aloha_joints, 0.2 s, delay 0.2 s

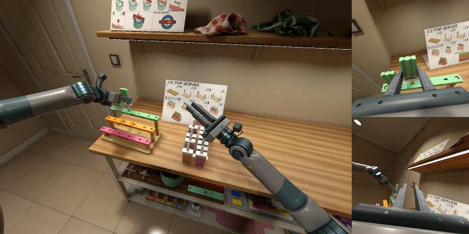R joints 40 25 -50 111 -123 4 -9, 642 81 1170, 46 83 32, 87 -49 3, 26. L joints 87 75 -89 107 -127 39 43, 733 474 1104, 83 -9 -55, -11 -99 0, 46. Torso joints 752. Base. Head 14 37. Camera 140 24 1492, 77 20 -60, 25 -97 0
[1.518, 1.313, -1.560, 1.869, -2.212, 0.685, 0.756, 0.36, 0.693, 0.436, -0.871, 1.931, -2.145, 0.078, -0.159, 0.20, 0.752, 0.000, 0.000, 0.000, 0.250, 0.645]

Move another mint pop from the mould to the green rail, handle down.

[1.510, 1.313, -1.560, 1.870, -2.224, 0.681, 0.765, 0.33, 0.693, 0.437, -0.871, 1.931, -2.145, 0.078, -0.160, 0.20, 0.752, 0.000, 0.000, 0.000, 0.250, 0.647]
